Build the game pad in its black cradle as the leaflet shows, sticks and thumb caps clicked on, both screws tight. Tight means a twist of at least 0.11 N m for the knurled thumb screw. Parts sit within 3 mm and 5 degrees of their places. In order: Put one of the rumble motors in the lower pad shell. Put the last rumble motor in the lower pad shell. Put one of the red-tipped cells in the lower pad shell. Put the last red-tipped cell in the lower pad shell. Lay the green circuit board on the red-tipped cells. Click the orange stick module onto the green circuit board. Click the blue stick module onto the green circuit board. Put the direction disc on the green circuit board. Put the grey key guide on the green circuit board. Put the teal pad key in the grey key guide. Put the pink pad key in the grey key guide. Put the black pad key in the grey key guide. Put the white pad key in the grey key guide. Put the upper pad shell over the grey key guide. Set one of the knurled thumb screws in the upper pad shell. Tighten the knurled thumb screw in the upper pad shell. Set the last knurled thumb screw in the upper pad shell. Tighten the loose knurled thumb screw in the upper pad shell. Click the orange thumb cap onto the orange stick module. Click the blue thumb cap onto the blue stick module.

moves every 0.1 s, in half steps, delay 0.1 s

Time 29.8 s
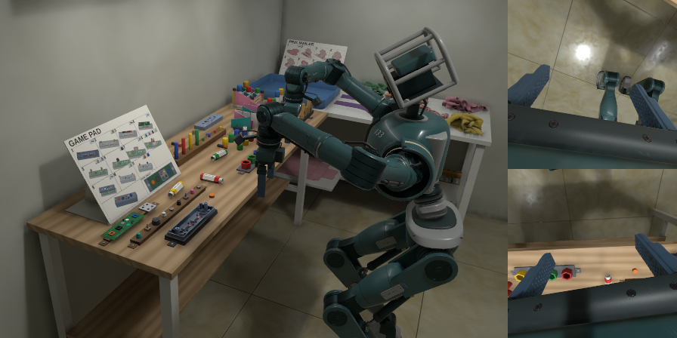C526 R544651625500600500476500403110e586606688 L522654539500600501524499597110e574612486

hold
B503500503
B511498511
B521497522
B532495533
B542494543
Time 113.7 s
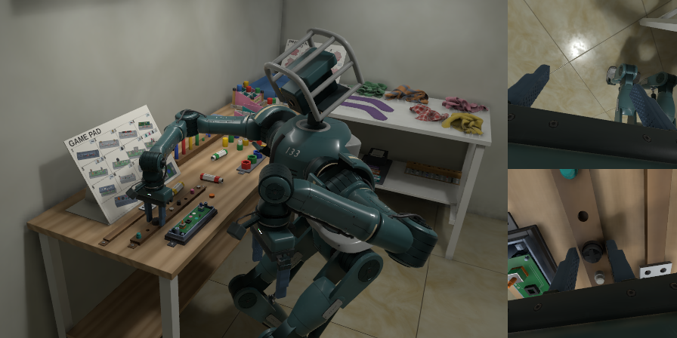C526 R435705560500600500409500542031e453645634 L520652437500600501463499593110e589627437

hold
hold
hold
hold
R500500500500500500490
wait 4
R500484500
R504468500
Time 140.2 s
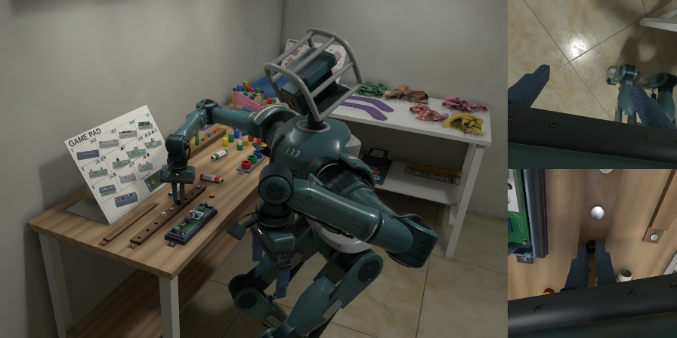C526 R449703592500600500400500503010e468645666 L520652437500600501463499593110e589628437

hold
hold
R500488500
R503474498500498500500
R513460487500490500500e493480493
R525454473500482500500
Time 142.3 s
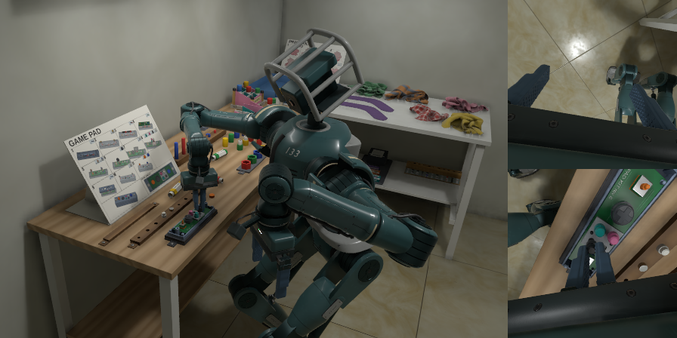C526 R469696570500600500407500464010e456642645 L520652437500600501463499593110e589627437

R501510497
R500512500
R500510500
R500508500
hold
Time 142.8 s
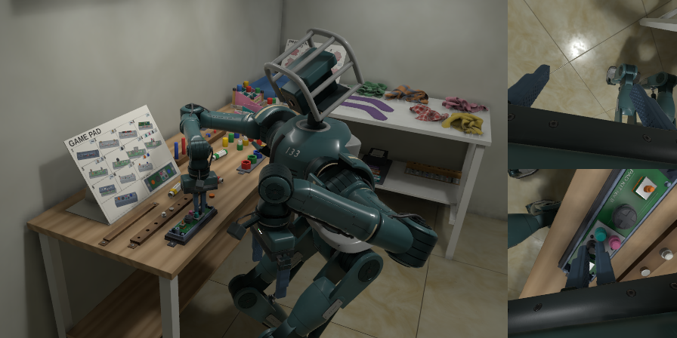C526 R470698570500600500407500464010e455643644 L520651437500600501463499593110e589627437

hold
R500502500500500500510
R500502500500500500507
hold
hold
R500492500
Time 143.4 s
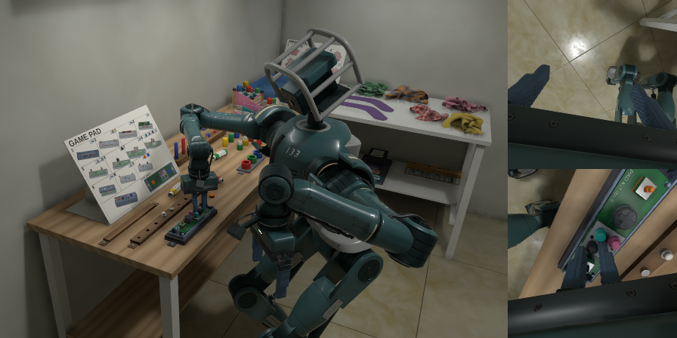C526 R470698570500600500407500464017e456643644 L520652437500600501463499593110e589627437

R500478500
R484468501500508500506
R457470503500520500500
R428484505500528500500
R407506505500530500500
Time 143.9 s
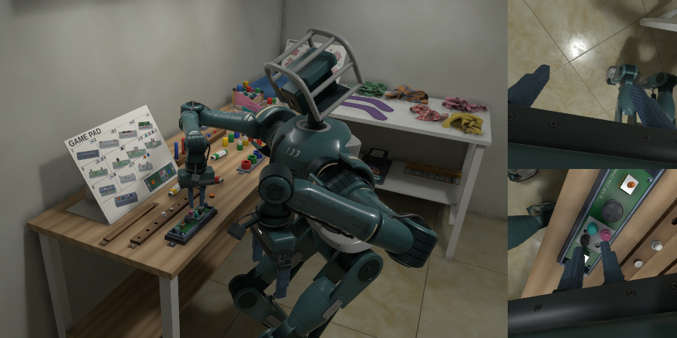C526 R461692570500600500403500476023e456641646 L520652437500600501463499593110e589627437

R401522507500530500500
R408528507498530501500
R428530505498526501500
R460528504501520502500
R484520501501512502500
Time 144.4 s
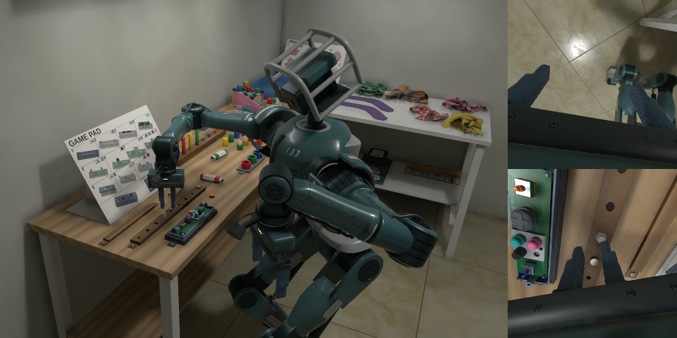C526 R441698572501600500400501499023e456644646 L520652437500600501463499593110e589627437

hold
hold
hold
hold
R500508500
R498514501
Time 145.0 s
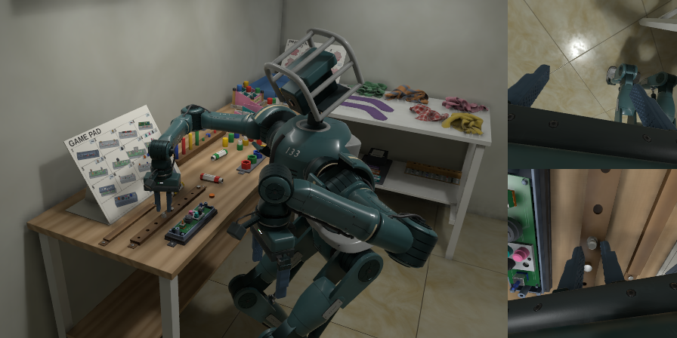C526 R440700572500600500400500502023e456645646 L520652437500600501463499593110e589627437

R498516501
R500512500
hold
hold
R500500500500500500483
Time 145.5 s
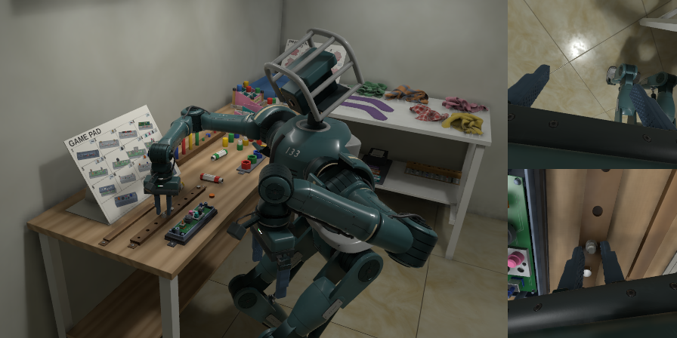C526 R440703572500600500400500502023e456646646 L520652437500600501463499593110e589627437

hold
hold
hold
hold
hold
R500488500
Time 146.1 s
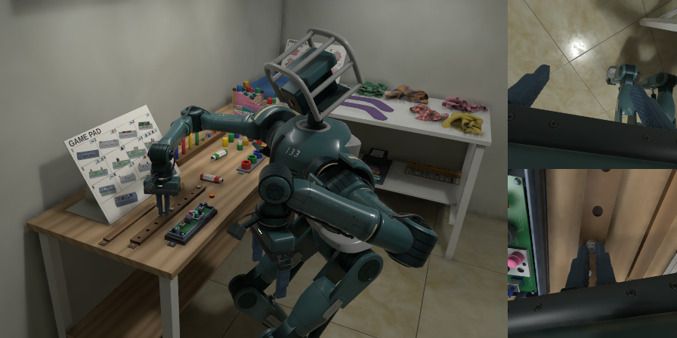C526 R440703572500600500400500502010e456646646 L520652437500600501463499593110e589627437

R504474500e500482504
R522462501500492500500
R543454502500482500500
R564450501500476500500
R575450501500476500500
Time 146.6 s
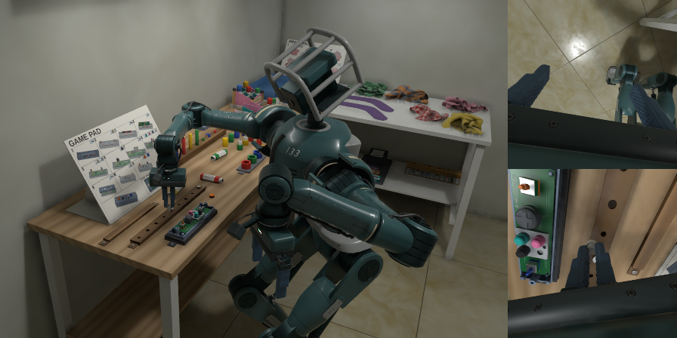C526 R450691572499600500401499489010e457641647 L520652437500600501463499593110e589627437

R577464502502476499500
R569484502502476499500
R551512499499476498500
R533534501499476498500
R515538502501482497500
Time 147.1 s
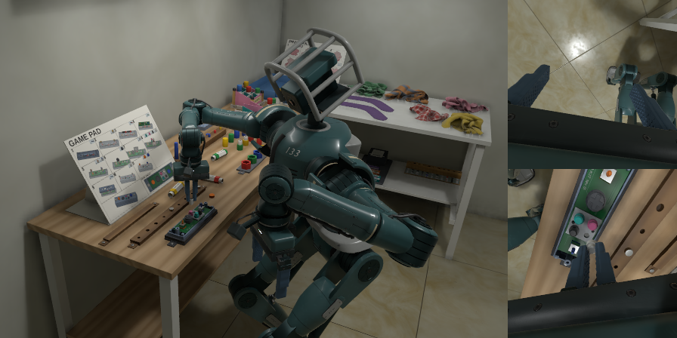C526 R464693572500600500405500467010e457641648 L520652437500600501463499593110e589627437

R503528501500488500500
R499514498
hold
hold
R500504500
R500506500
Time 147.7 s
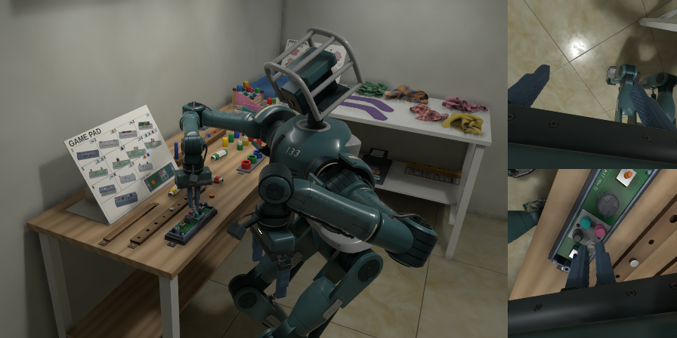C526 R464695572500600500407500464010e457643648 L520652437500600501463499593110e589627437

R500510500
R500510500
R500510500
R500508500
hold
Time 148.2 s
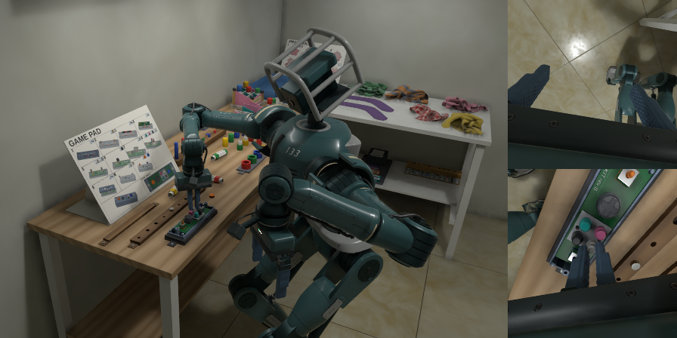C526 R464698572500600500407500464010e457644648 L520652437500600501463499593110e589627437

hold
R500502500502500499510
R500502500502500499507
R500500500500500500500
hold
